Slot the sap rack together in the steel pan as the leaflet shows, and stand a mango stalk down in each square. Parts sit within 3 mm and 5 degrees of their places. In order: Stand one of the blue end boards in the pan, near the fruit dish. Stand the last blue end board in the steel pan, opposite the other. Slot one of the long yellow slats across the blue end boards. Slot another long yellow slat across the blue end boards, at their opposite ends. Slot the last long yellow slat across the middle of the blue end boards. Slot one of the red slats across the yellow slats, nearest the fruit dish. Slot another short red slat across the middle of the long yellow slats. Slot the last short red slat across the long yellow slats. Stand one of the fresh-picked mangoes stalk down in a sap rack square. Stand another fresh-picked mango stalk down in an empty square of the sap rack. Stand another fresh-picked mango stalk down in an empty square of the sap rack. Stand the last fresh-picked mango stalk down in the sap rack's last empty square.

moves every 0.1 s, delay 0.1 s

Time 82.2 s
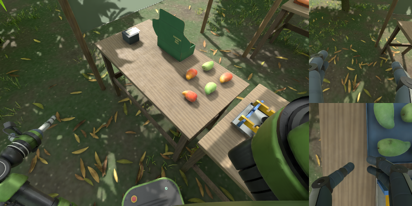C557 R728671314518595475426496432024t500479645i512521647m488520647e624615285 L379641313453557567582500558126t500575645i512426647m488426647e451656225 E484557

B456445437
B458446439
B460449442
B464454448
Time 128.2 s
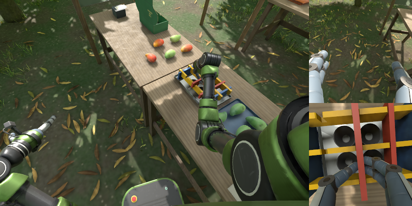C557 R575676408527596508550494414005t500489645i512512646m488512646e557644305 L379641313453557567582500558126t500575645i512426647m488426647e451656225 E484557

R500511499501500500500
R500510499
R500507499
hold
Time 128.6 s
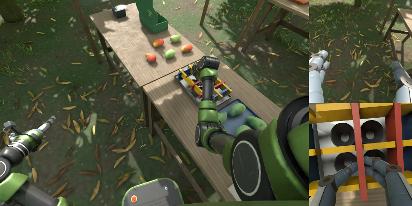C557 R575681408527596509550494414005t500489645i512512646m488512646e557645304 L379641313453557567582500558126t500575645i512426647m488426647e451656225 E484557

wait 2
Rt500510496i500489496m500490496
Rt500499500i500499500m500499500
R500499499t500499500i500501500m500501500
R500497499t500498500i500503500m500503500
R500493499t500497500i500504500m500504500
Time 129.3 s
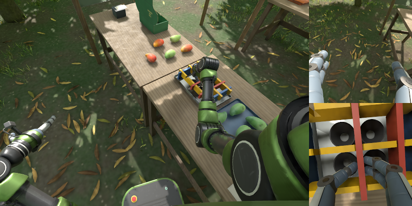C557 R575682409527596509550494414009t500487645i512514647m488514646e557645304 L379641313453557567582500558126t500575645i512426647m488426647e451656226 E484557

R500486499t500492500i500507500m500507500
R502479497500501500500i500505500m500505500
R507474495499503499500
R522475487498507497500
